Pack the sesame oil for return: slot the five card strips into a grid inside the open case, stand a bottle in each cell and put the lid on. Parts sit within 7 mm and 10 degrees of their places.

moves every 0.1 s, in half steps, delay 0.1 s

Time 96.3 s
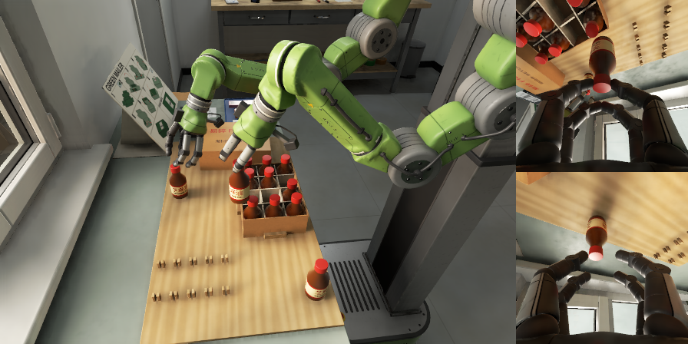C540 R447631421461589475553500415039t518473647i518528646m482526647r482474646e544588460 L491605389456588518462500408019t518517645i518482646m482495641r482505641e581596377

R488498499 L576502568502514499500
L568534559502512499500
L549562541501508498500
L525572522
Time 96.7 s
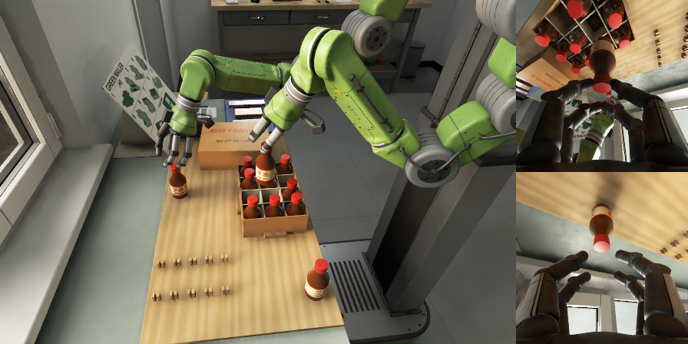C540 R442631420460588475553500415039t518473647i518528646m482526647r482474646e540586459 L507605402458588522453500412019t518517645i518482646m482495641r482505641e592598378

L510560509
L504538501
L504516501
hold
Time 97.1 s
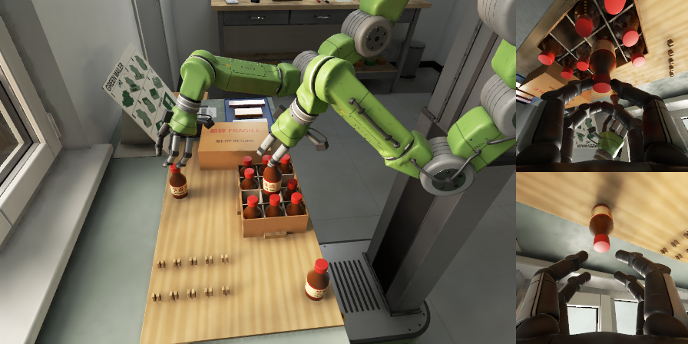C540 R442631420460588475553500415039t518473647i518528646m482526647r482474646e540586459 L510617405459588523452501412019t518517645i518482646m482495641r482505641e600602377

hold
hold
R502512499 L501514498
R501526498 L501532498
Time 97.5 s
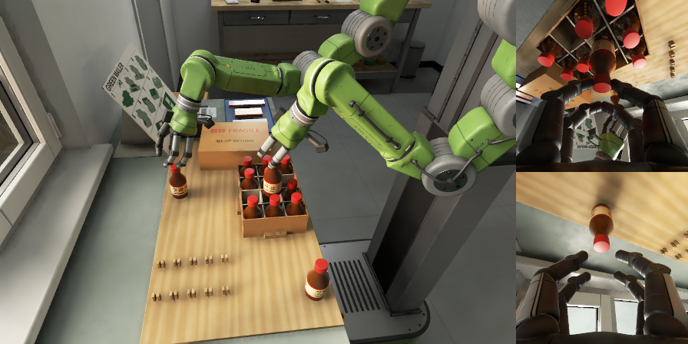C540 R442631420460588475553500415039t518473647i518528646m482526647r482474646e541586459 L510618405459588523452501412019t518517645i518482646m482495641r482505641e601602377

R502530501 L502552499
R502522501 L502564501
R504512501 L504560501
L504546501
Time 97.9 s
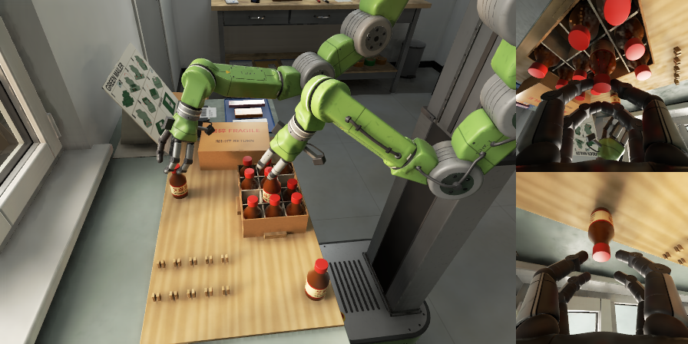C540 R442637420460588475553500415039t518473647i518528646m482526647r482474646e541587459 L510629405459588523452501412019t518517645i518482646m482495641r482505641e605604376

L504532501
L502522501
L502510501
hold
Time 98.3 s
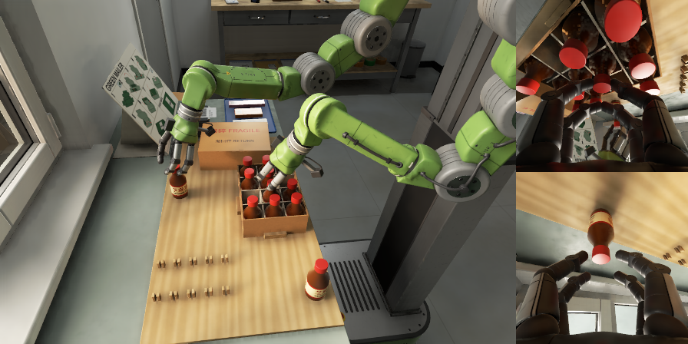C540 R442637420460588475553500415039t518473647i518528646m482526647r482474646e541587459 L510637405459588523452501412019t518517645i518482646m482495641r482505641e608605375

hold
hold
R502500501t500506500i500495500m500494500r500505500 L502500501t500486495i500521492m500512494r500488494
Rt500512500i500490500m500489500r500510500 Lt500499500i500501500m500501500r500499500
R502502501t500513500i500489501m500488500r500511501 Lt500501500i500499500m500499500r500501500
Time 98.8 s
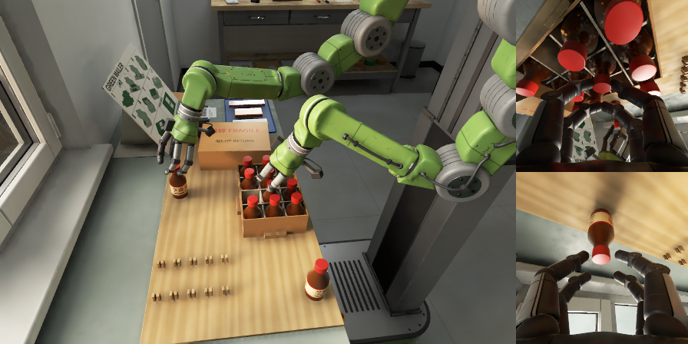C540 R442638420460588475553500415033t518476647i518525646m482524647r482476646e541587459 L510637405459588523452501412020t518518646i518481646m482494641r482505641e608605375

Rt500503500i500490501m500495500r500506501 Lt500501500i500499500m500499500r500501500
Rt500498499i500501500m500495500r500505500 Lt500502499i500499499m500499499r500501499
R502498501t500509497i500491496m500492497r500508497 L502496501t500502500i500498500m500498500r500502500
R502482501t500522491i500477489m500478489r500522489 L502480499t500508500i500492500m500488502r500513502
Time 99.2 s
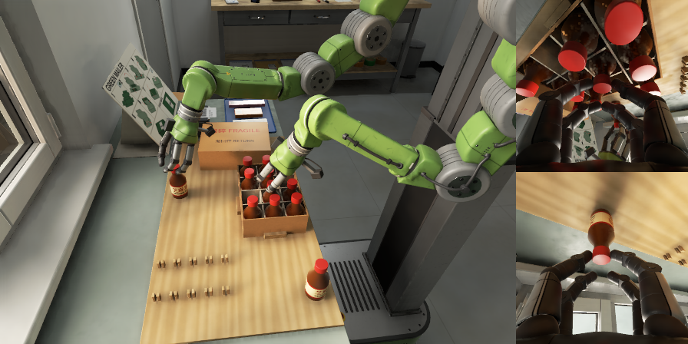C540 R442638420460588475553500415024t518480647i518520647m482515647r482485647e541587459 L510637405459588523452501412025t518521646i518479646m482492642r482507641e608605375

R504460501t500530486i500464481m500468480r500532480 L502462492500496500500i500493501m500485504r500516504
R513432499500498500500t500530484i500460477m500472481r500528481 L505460462500484500500t500504501i500496501m500486504r500515504
R527414499500494500500t500529485i500459477m500474484r500526484 L506470427500472500500m500491503r500510503
R551412498500494500500 L511482403500468500500m500495501
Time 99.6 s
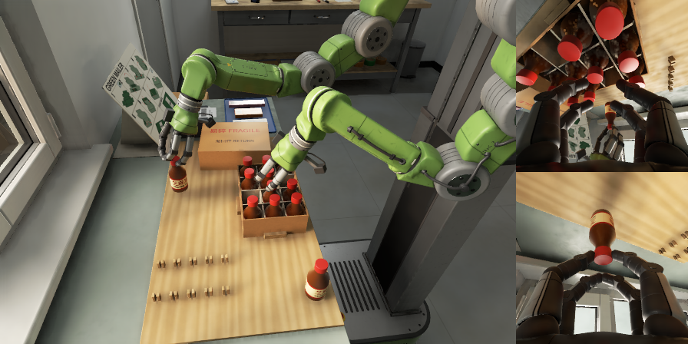C540 R444628420460588475554500416019t518484646i518520647m482505641r482495642e541586459 L510630400457588520459501409038t518527646i518473647m482478646r482523645e607604376

R574422496500494500500 L512490393500466500500m500497501r500503501
R593440495500494500500 L519496389498466499500
R603456496501494498500 L529496392498466501500
R607466497501494498500 L542498398498466499500m500499500
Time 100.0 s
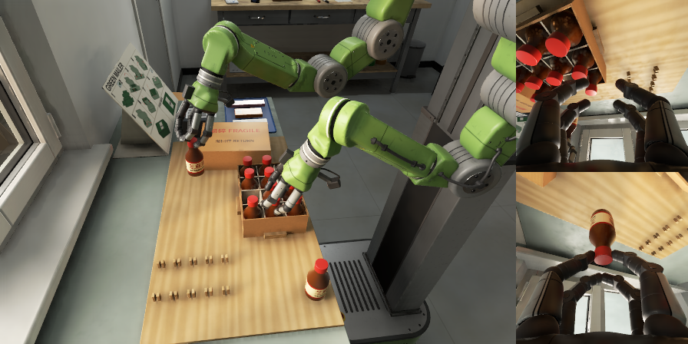C540 R460614419460588473557501418019t518485646i518520647m482504642r482495642e550589460 L513629377454588510482501402038t518527647i518473647m482474647r482526647e612603377

R607468495501494498500t500527486i500460478m500476485r500525485 L549496402498466499500
R609468496501494498500e565508514 L558496406496466499500
R609468496501494498500e566500517 L563498410496466499500e525492536
R609468496501494498500 L562500416498468499500
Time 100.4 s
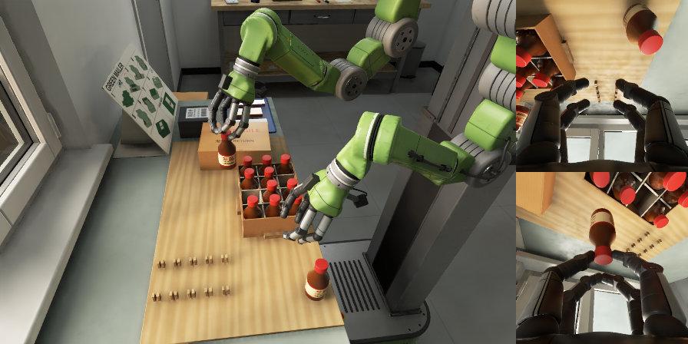C540 R482607418461588472560501420019t518485646i518520647m482504642r482495642e564592463 L524628356453588498506501400037t518527647i518473647m482473647r482526647e619602383

R609470496501494498500 L556506427498472499500
R607470495501494498500 L536514454498482499500
R607480495501494498500 L517522478499492498500
R603506496501494498500 L506516493
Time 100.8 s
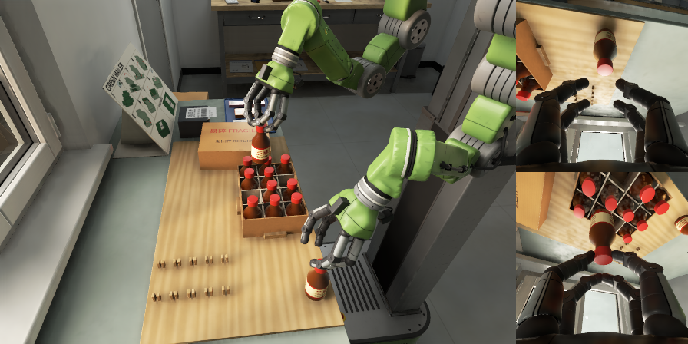C540 R505601417462588470563501422019t518485646i518520647m482504642r482495642e579593468 L533630343454588491522501402037t518527647i518473647m482473647r482526647e621601390

R592538497501494498500 L502506499498498499500
R565566498
R535576500
R515562500
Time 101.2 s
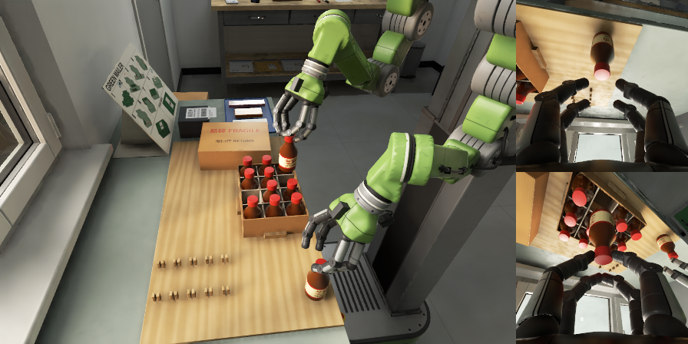C540 R522610417464588470565501424019t519485646i518520647m482504642r482495642e592596477 L533631342454588489523500403037t518527647i518473647m482473647r482526647e621601390

R504540501
R500518500
R502504501
hold
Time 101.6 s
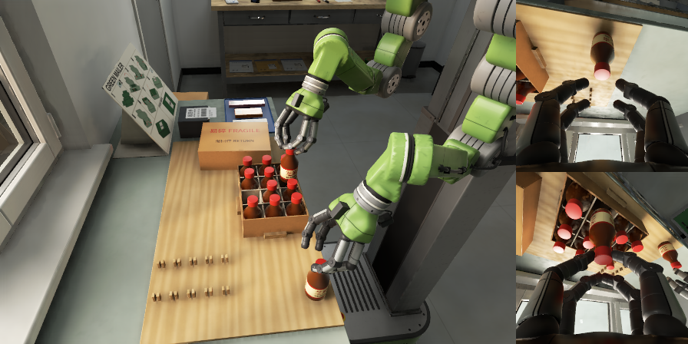C540 R522618417464588469566500424019t519485646i518520647m482504642r482495642e596599480 L533631342454588489523500403037t518527647i518473647m482473647r482526647e622601390

hold
R501512504 L501512502
R498530506 L501526502
R499552504 L502528501
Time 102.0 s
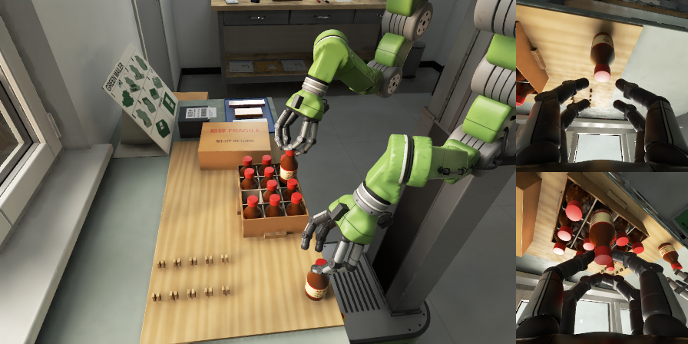C540 R522620417464588469566501425019t519485646i518520647m482504642r482495642e597599480 L533633342454588489523500403037t518527647i518473647m482473647r482526647e622601391

R501564502 L500522500
R502562501 L502514501
R502548501
R502532501t500526487i500461478r500524485 L502500501
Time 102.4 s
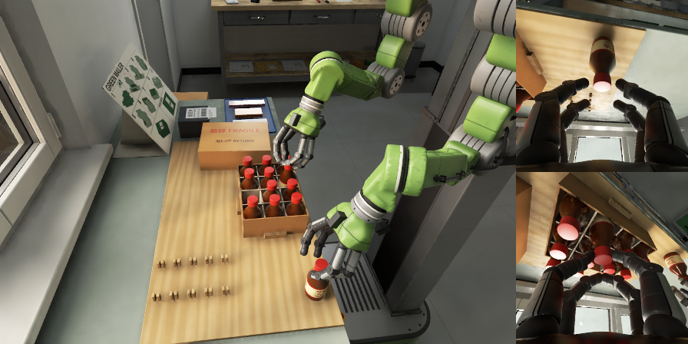C540 R522633417464588470566500425019t519485646i518520647m482504642r482495642e600601483 L533637342454588489523500403037t518527647i518473647m482473647r482526647e623601391

R502522501
R502512501
hold
hold
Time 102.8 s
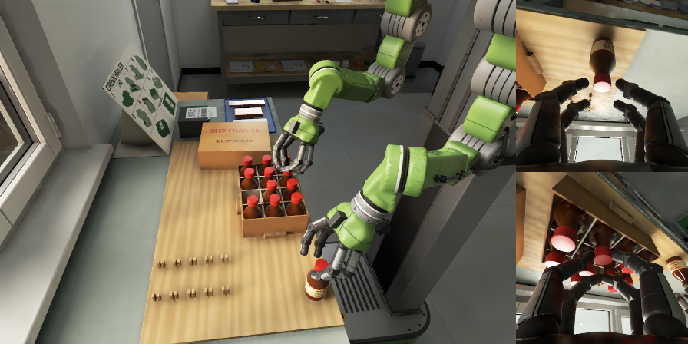C540 R522637417464588469566501425019t519484646i518520647m482504642r482495642e602601484 L533637342454588489523500403037t518527647i518473647m482473647r482526647e623601392

hold
hold
L500500500
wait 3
Rt500514494i500478491m500487493r500513493 L500500500t500494500i500506500m500506500r500494500
Rt501500500i500499500m500499500r500501500 L500502500t500488500i500512500m500511500r500489500
Rt500499500i500501500m500501500r500499500 Lt500487500i500512500m500512500r500488500
Rt500499500i500502500m500501500r500499500 L500502500t500496499i500506499m500505499r500495499
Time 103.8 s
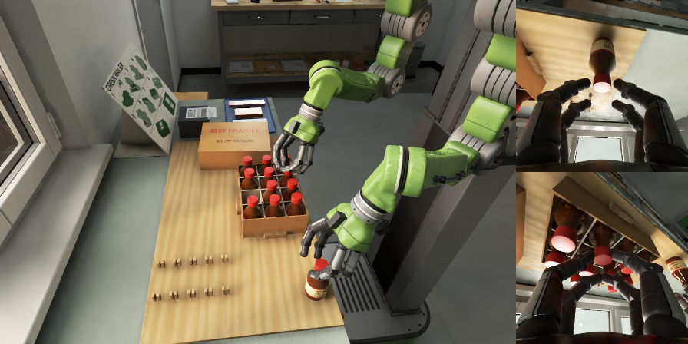C540 R522637417464588469566501425021t519483647i518520647m482505642r482494643e602601484 L533638342454588489523500403027t518521647i518478647m482478647r482522647e623601391

Rt500499500i500502500m500501500r500499500 Lt500488494i500519492m500516493r500484493
R500498500t500498500i500502500m500502500r500498500 L499496502t500478488i500533482m500528484r500472484
R500482500t500492500i500507500m500513502r500487502 L499480502500502500500t500473486i500538478m500531481r500469481
R499464504501498498500t500490499m500517503r500484502 L499460504500506500500m500522486r500478486
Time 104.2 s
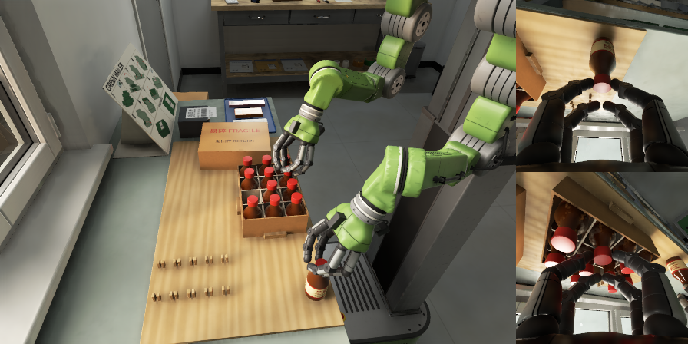C540 R522637417464588469566501425026t519481647i518523647m482507643r482492643e602601484 L533638342454588489523500403020t518518646i518481647m482494641r482505641e623601391

R491450523506498493500t500494500i500504500m500515503r500486503 L492438514500514500500t500472485i500539477m500524486r500477486
R483446545512498489500t500498500i500500499m500510502r500491502 L483424530500522500500t500472486
R474470569512496487500 L468428555500528500500
R469500587512496487500i500499500 L453442576500528500500
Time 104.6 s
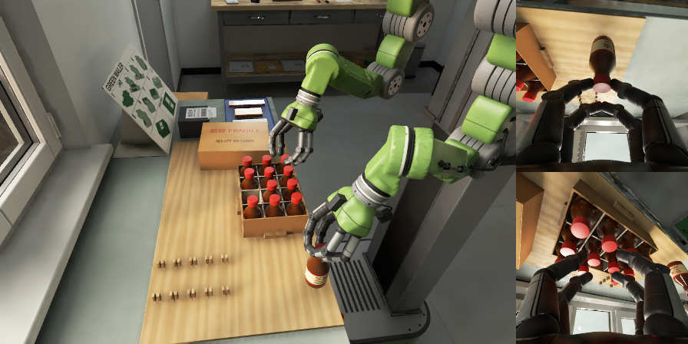C540 R521627422468591472567501425040t519472647i518528647m482524646r482476646e598600480 L531626346453588494513500401020t518517646i518482646m482495641r482505641e620601388

R466516596512496487500m500502500 L448450587500528500500
R467518601513498489500r500499500 L447452589502528501500
R473520601513498489500 L447454589502528501500
R480520600513496489500 L446456588502528501500
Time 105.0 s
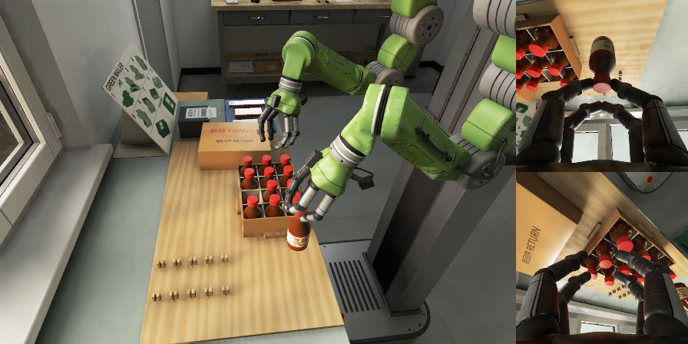C540 R514629441477595479569500428039t519472647i518527647m482527646r482474647e596598477 L521615363453588503493499400019t518517646i518482646m482495641r482505641e613601380

R485518602513496489500 L446456588502528501500
R491518604514498487500 L447454589502528501500
R499520604514498487500 L447456589502530501500
R506520604513498489500 L447464589502530501500
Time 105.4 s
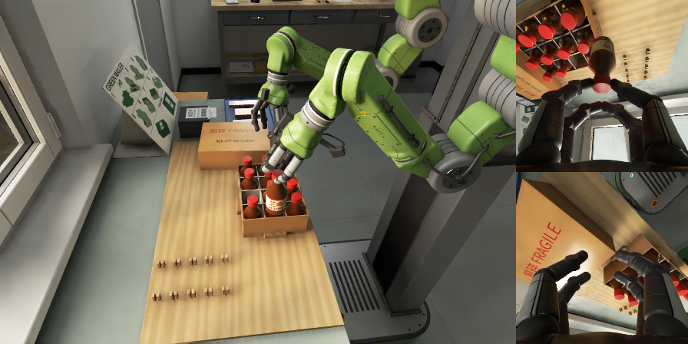C540 R510633463486598486571500429039t519472647i518527647m482527646r482473647e592596475 L509606382455588512474500404019t518517646i518482646m482495641r482505641e598599376

R511518601513496489500 L450490586502530501500
R515518600513496489500 L458520575502528501500
R515516592513498489500 L471554552
R514514581511498491500 L484574527501506502500
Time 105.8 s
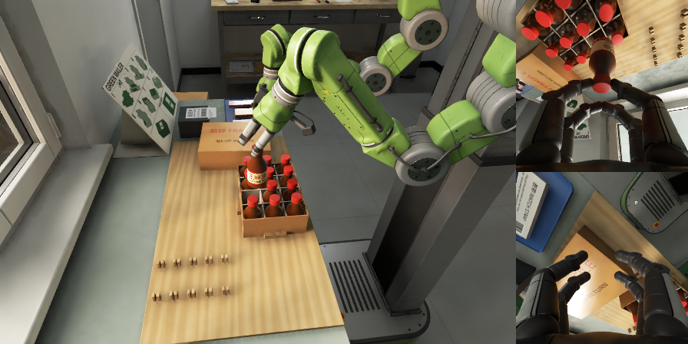C540 R512637484494600494573500431039t519472647i518527647m482527646r482473647e589595475 L498605400459589521454500411019t518517646i518482646m482495641r482505641e584597379

R510510559508498494500 L495564509
R508506536507498496500 L502540501
R506502516 L504518499
hold
